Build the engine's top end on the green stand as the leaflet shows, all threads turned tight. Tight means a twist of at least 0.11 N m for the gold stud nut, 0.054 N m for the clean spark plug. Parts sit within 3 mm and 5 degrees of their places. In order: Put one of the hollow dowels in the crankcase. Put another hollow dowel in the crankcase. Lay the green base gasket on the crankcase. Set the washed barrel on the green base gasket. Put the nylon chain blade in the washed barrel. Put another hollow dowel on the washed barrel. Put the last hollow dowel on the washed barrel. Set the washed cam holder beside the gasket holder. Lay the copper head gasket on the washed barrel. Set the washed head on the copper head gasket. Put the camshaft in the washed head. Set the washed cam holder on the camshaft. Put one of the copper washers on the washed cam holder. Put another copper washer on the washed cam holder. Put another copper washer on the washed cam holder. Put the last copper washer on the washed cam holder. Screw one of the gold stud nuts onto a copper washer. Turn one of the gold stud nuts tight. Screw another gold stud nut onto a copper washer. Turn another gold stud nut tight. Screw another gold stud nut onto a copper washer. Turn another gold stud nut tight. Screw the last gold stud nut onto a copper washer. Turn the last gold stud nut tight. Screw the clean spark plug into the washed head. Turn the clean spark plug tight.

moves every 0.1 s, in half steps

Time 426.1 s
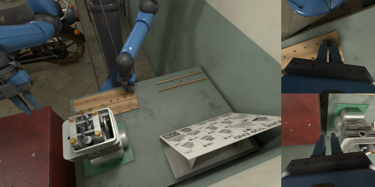C557 R405610301522591464585500552020e397587396 L478675367500600500598500479012e508589436

L500468500
L491462490500494500500
L482458480500488500500
L469450464500478500500
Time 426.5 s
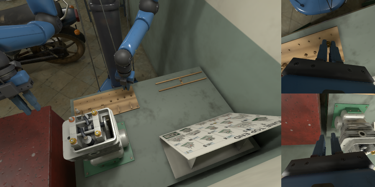C557 R405610301522591464585500552020e397587396 L477667365500600500599500483012e508589436

L459444451500470500500
L456440443500466500500
L455438441502464501500
L456438443502462501500
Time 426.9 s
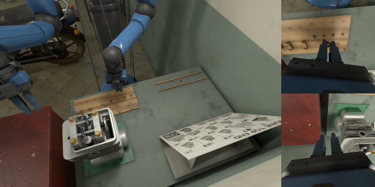C557 R405610301522591464585500552020e397587396 L469656355500600500600500505012e502589425

L458438444502462501500
L458438444502464501500
L458438444500464500500
L457438441500464500500
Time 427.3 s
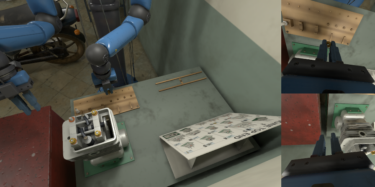C557 R405610301522591464585500552020e397587396 L458640340499600501593500537012e495587411

L455438441501462503500
L455438441501462503500
L457438441499464502500
L458438440499464502500
